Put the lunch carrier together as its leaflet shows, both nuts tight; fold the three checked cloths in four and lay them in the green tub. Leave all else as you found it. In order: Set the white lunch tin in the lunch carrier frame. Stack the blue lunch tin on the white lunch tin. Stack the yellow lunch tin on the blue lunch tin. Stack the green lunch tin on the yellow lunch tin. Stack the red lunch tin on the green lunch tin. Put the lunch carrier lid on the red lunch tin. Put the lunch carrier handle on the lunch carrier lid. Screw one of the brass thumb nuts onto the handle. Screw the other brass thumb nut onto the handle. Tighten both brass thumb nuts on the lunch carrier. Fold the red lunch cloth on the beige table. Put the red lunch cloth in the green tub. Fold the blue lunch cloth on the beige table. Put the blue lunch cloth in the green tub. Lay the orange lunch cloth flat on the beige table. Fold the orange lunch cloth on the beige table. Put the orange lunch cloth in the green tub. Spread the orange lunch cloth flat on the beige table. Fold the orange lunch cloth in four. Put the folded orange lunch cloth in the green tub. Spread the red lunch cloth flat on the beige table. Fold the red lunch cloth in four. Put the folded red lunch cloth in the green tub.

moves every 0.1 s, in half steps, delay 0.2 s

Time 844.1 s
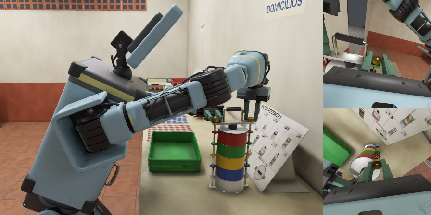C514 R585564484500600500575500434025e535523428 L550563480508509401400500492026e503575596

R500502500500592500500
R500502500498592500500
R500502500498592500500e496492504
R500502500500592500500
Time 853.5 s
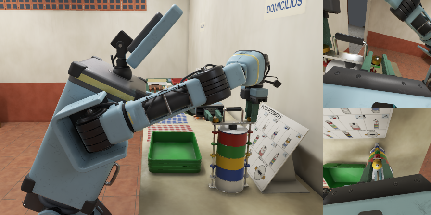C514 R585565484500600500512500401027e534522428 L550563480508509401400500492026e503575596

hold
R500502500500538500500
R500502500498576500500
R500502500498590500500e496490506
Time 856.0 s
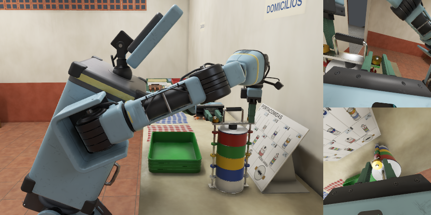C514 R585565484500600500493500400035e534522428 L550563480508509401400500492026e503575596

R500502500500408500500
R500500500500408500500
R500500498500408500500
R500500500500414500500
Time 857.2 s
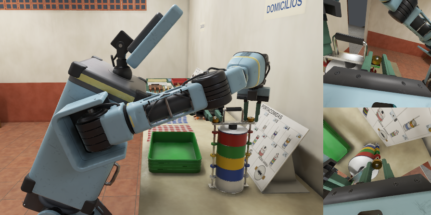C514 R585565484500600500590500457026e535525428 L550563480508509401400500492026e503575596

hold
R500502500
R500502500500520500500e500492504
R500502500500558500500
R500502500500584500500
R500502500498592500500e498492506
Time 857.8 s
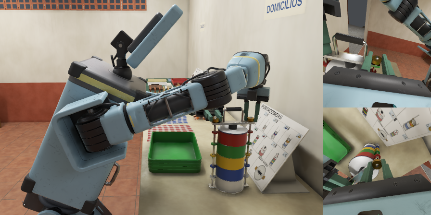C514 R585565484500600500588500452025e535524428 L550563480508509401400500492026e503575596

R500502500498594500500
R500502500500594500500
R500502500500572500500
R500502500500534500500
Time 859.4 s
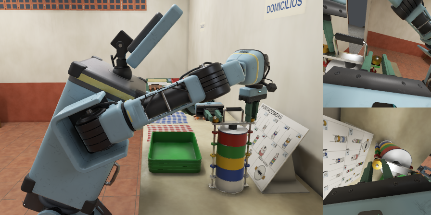C514 R585565484500600500418500442025e533520428 L550563480508509401400500492026e503575596

hold
hold
R500502500500500500510
hold
hold
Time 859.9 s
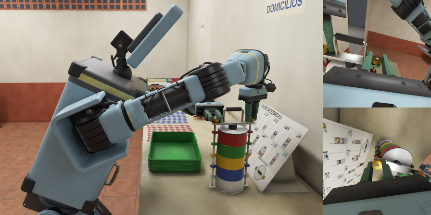C514 R585565484500600500418500443025e533520428 L550563480508509401400500492026e503575596

hold
R500498500500492500500
R500498500500460500500e498496502
R500500500500426500500
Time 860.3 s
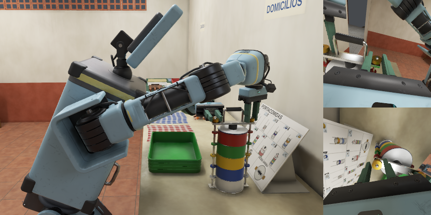C514 R585565484500600500418500443035e533520428 L550563480508509401400500492026e503575596

R500500500500410500500
R500500500500408500500
R500500500500408500500e504506502
R500500500500408500500
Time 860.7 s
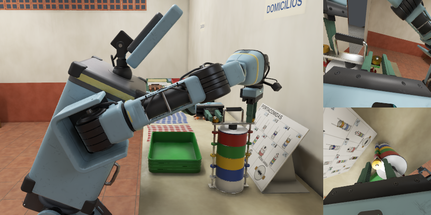C514 R585565484500600500452500412035e534521428 L550563480508509401400500492026e503575596

R500500500500408500500
R500500500500408500500e502504500
R500500500500408500500
R500498500500408500500
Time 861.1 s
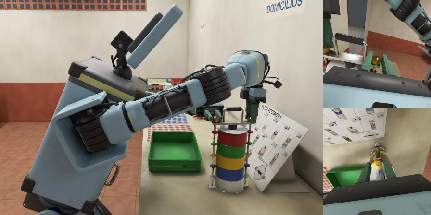C514 R585565484500600500520500402035e534523428 L550563480508509401400500492026e503575596

R500502500500408500500
R500500500500414500500e500504498
R500500500500446500500
hold
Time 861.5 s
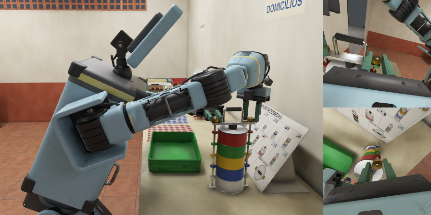C514 R585565484500600500583500444035e535524428 L550563480508509401400500492026e503575596

hold
hold
R500502500500500500481
hold
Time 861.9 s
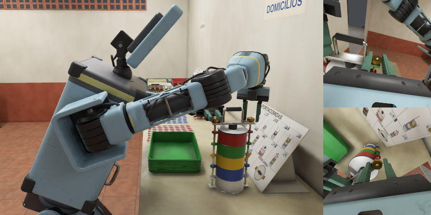C514 R585565484500600500590500457035e535524428 L550563480508509401400500492026e503575596

hold
hold
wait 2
R500502498500520500500
R500502498500558500500
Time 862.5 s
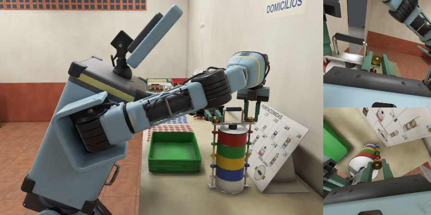C514 R585565484500600500590500457027e535524428 L550563480508509401400500492026e503575596

R500502500500586500500e498492502
R500502500500594500500
R500502500500596500500
R500500500500592500500e498492502
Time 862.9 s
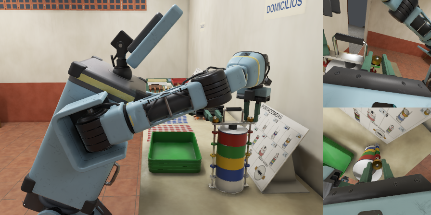C514 R585565484500600500563500422027e535523428 L550563480508509401400500492026e503575596

R500500500500572500500
R500500500500540500500
hold
hold
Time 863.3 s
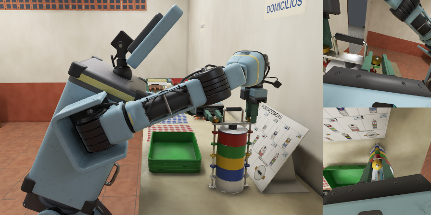C514 R585565484500600500514500401027e534522428 L550563480508509401400500492026e503575596

R502500500500512500500
R502500500500522500500
R500500500500524500500
R500500500500522500500
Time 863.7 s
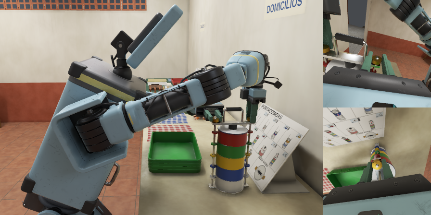C514 R585565484500600500504500400027e534522428 L550563480508509401400500492026e503575596

R500500500500514500500
hold
R500500500500502500500
hold
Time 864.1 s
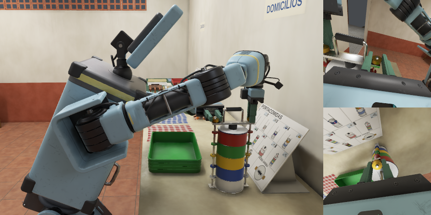C514 R585565484500600500492500400027e534522428 L550563480508509401400500492026e503575596

R500500500500502500500
R500500500500510500500
R500500500500520500500
R500500500500524500500
R500500500500522500500
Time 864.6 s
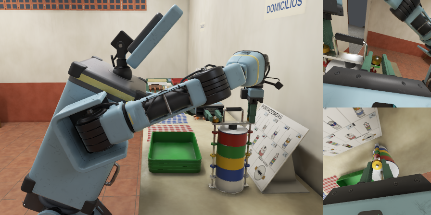C514 R585565484500600500487500401026e534522428 L550563480508509401400500492026e503575596

R500500500500514500500
Re496490502
hold
hold
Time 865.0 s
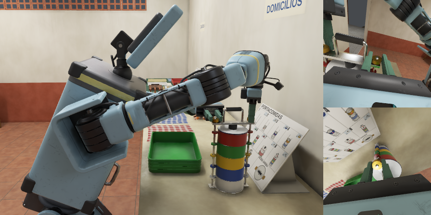C514 R585565484500600500473500404025e534521428 L550563480508509401400500492026e503575596

R500500500500508500500
R500500500500518500500
R500500500500524500500
R500500500500524500500
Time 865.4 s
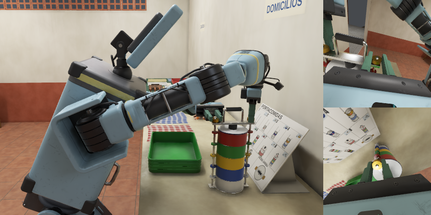C514 R585565484500600500470500405025e534521428 L550563480508509401400500492026e503575596

R500500500500518500500
hold
hold
R500500500500512500500
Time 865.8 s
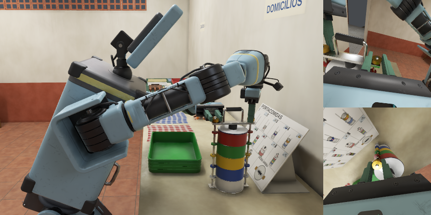C514 R585565484500600500459500409026e534521428 L550563480508509401400500492026e503575596

R500500500500520500500
R500500500500524500500
R500500500500522500500
R500500500500514500500
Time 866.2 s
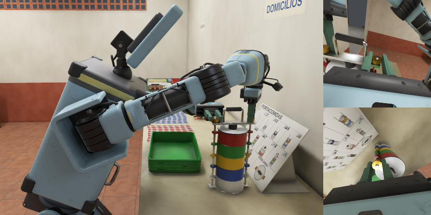C514 R585565484500600500451500413026e534521428 L550563480508509401400500492026e503575596

hold
hold
R502500500500516500500
R502500500500530500500
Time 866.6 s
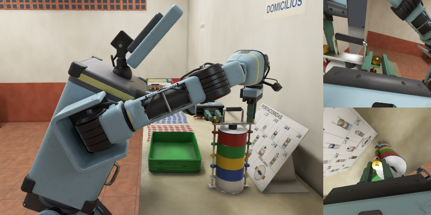C514 R585565484500600500447500415027e534521428 L550563480508509401400500492026e503575596

R500500500500534500500
R500500500500534500500
R500500500500534500500
R500500500500530500500
